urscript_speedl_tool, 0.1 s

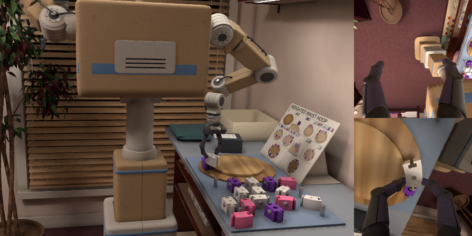R 168 535 1572, -1 100 -3, -89 -2 -45, 28, tips 0 -22 145, 0 23 146. L -456 101 1562, 0 100 0, 98 0 21, 126, tips 0 75 146, 0 -74 147. Base. Camera 1390, 1 23 97, 100 -4 0

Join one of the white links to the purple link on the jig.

speedl(in_tool([-0.002, 0.001, 0.023, 0.00, 0.00, 0.00]), a=5) # right
rq_move(228) # right
set_thumb([0.000, 0.000, 0.000]) # right
set_index([0.000, 0.000, 0.000]) # right
speedl(in_tool([0.000, 0.000, 0.000, 0.00, 0.00, 0.00]), a=5) # left
rq_move(0) # left
set_thumb([0.000, 0.000, 0.000]) # left
set_index([0.000, 0.000, 0.000]) # left
set_base([0.000, 0.000, 0.00])
